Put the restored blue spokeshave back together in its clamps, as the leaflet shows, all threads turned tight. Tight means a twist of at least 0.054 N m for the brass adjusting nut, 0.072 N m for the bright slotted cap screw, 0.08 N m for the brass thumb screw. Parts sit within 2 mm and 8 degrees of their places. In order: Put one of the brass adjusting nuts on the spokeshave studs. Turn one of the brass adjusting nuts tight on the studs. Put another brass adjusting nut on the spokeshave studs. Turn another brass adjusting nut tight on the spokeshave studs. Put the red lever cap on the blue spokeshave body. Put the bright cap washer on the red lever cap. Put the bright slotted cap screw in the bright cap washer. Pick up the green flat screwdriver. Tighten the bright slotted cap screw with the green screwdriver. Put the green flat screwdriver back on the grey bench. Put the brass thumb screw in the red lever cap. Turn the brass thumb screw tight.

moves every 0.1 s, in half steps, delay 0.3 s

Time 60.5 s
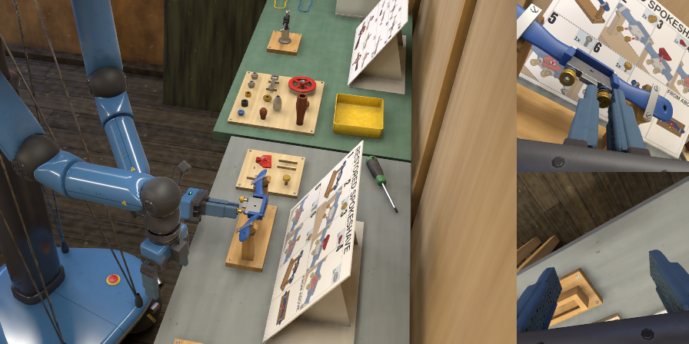C540 R464759467500600500549500587094e395711506 L500763525598499481482472406014e413724599

L499500498607502481500
L499500498607502481500
L499500498607500481500
L499500498607500481500
L499500498607502481500
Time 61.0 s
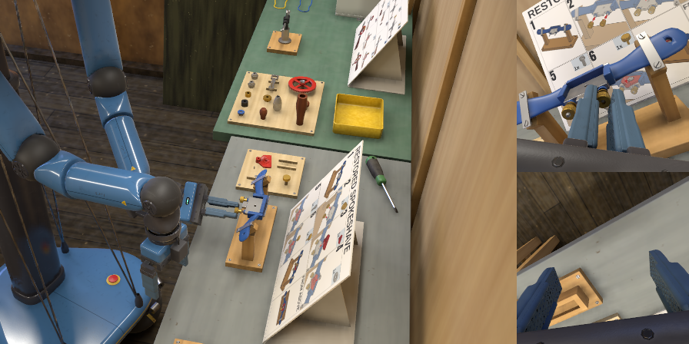C540 R464759468500600500549500587094e395711506 L500763525598500480486569429014e413724599

L499502498598502483510
L499502498560500489506
L499502498520500497500
hold
L500498500491500502500
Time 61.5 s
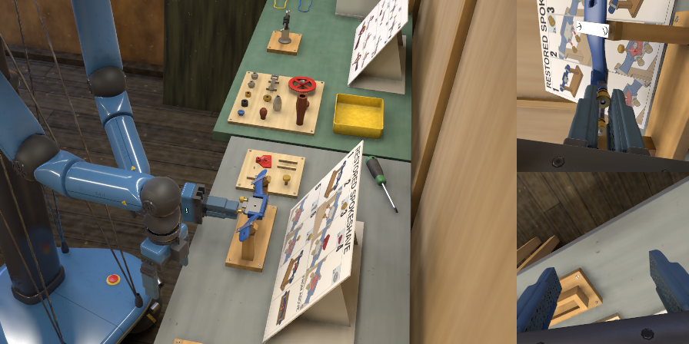C540 R464759468500600500549500587094e395711506 L500763525598500480504598520014e413724600

L500498500452500510500
L501498502407500517500
L501498502389500520500
L500500500386500520500
L498500501385500521500
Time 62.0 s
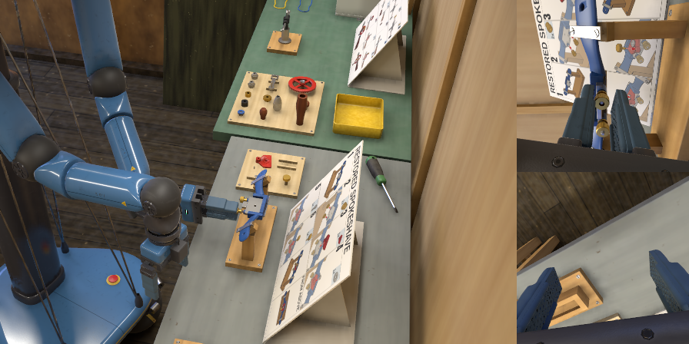C540 R464759467500600500549500587094e395711506 L499763524598501480502599513020e413724599

L500498500385500521500
L500500500388500521500
L500500500388500521500
L498500501385500521500
L498498501385498521500
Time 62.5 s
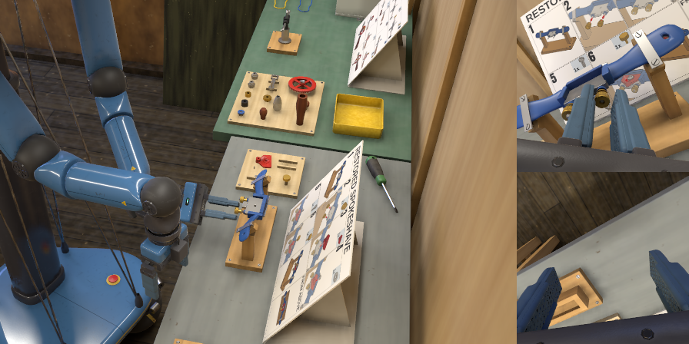C540 R464759467500600500549500587094e395711506 L500763525598500480485564425020e413724599

L500498500385498521500
L500500500386500520500
L500500500386500520500
L500500500386500523500
L500500500386500523500
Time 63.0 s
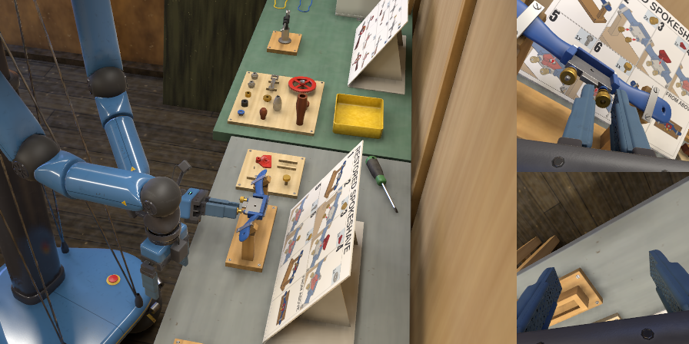C540 R464759467500600500549500587094e395711506 L500763525598500481484449416020e413724599

L500500500386500520500
L500498500386500520500
L500500500386500523500
L498500501386500523500
L498498501385500521500
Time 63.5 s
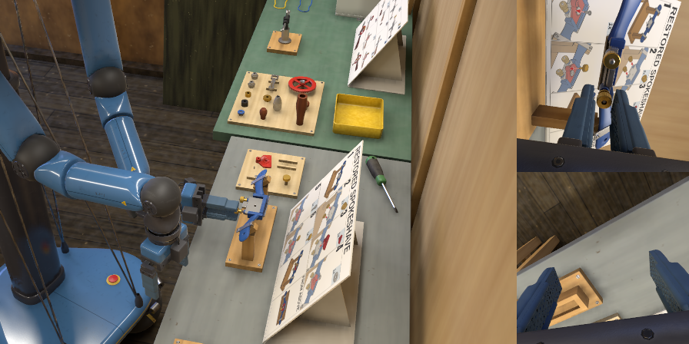C540 R464759467500600500549500587094e395711506 L500763525598500481502400508020e413724599

L500500500385500521500
L500500500386498520500
L500500500388498521500
L500500500386500523500
L500500500385500521500
